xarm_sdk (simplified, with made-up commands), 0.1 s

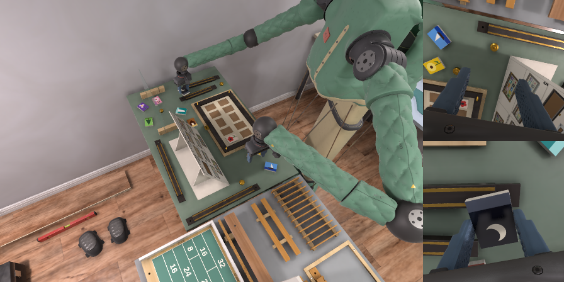R 847 -284 69, 1 2 -100, 80 60 2, 49. L 503 411 333, 0 0 -100, 92 39 0, 58. Base. Camera 731 945 1267, -3 -56 -83, -100 5 1
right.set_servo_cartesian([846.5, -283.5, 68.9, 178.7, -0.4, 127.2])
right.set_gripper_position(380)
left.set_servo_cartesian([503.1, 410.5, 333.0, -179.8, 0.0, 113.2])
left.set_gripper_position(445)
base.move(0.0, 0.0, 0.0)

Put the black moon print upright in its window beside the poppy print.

right.set_servo_cartesian([807.1, -235.4, 77.6, 178.4, -0.7, 138.7])
right.set_gripper_position(342)
left.set_servo_cartesian([503.5, 410.4, 332.8, -179.7, 0.1, 113.2])
